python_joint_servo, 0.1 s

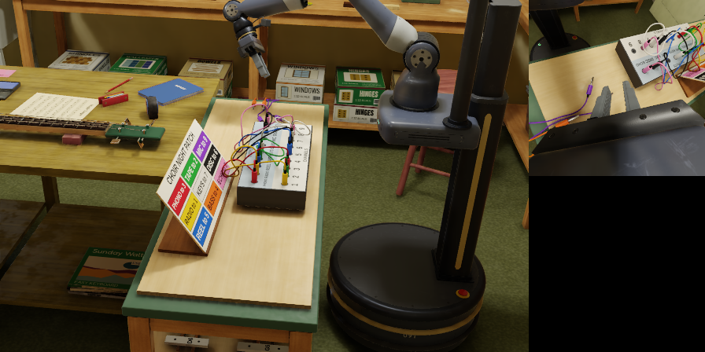R joints 4 59 49 28 106 0, 558 65 189, -49 48 -73, 20 87 45, 24. Torso joints 529. Base. Camera 362 2149 998, 8 -87 -49, -99 -10 2
arm.servo_j([0.072, 1.022, 0.849, 0.487, 1.858, 0.000])
arm.gripper.move(0.024)
torso.move(0.529)
base.move(0.000, 0.000, 0.000)

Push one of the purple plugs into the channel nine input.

arm.servo_j([0.104, 1.085, 0.860, 0.438, 1.826, 0.189])
